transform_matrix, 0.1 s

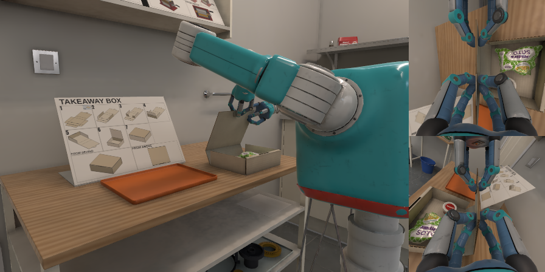R 510 -76 180, 12 96 -26, 96 -18 -23, 2, tips 0 -8 119, 9 0 119, 0 8 118, -9 0 120. L 497 -3 202, 49 -25 -83, -68 -71 -19, 6, tips 0 10 121, 9 0 120, 0 -9 119, -13 0 121. Base. Camera -219 758 275, 76 -63 -16, -64 -77 0
right matrix: 0.269 0.956 0.116 0.510 0.218 -0.177 0.960 -0.076 0.938 -0.233 -0.256 0.180; gripper: 0.002; thumb: 0.000 -0.008 0.119; index: 0.009 0.000 0.119; middle: 0.000 0.008 0.118; ring: -0.009 0.000 0.120
left matrix: 0.541 -0.681 0.494 0.497 -0.663 -0.706 -0.247 -0.003 0.517 -0.194 -0.834 0.202; gripper: 0.006; thumb: 0.000 0.010 0.121; index: 0.009 0.000 0.120; middle: 0.000 -0.009 0.119; ring: -0.013 0.000 0.121
base: 0.000 0.000 0.000

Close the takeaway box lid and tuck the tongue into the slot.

right matrix: 0.269 0.956 0.116 0.511 0.218 -0.177 0.960 -0.077 0.938 -0.233 -0.256 0.180; gripper: 0.000; thumb: 0.001 0.000 0.113; index: -0.001 -0.006 0.113; middle: 0.005 0.001 0.114; ring: -0.004 -0.001 0.117
left matrix: 0.547 -0.675 0.495 0.496 -0.658 -0.712 -0.243 -0.002 0.517 -0.193 -0.834 0.205; gripper: 0.009; thumb: 0.000 0.012 0.121; index: 0.011 0.000 0.120; middle: 0.000 -0.011 0.119; ring: -0.015 0.000 0.121
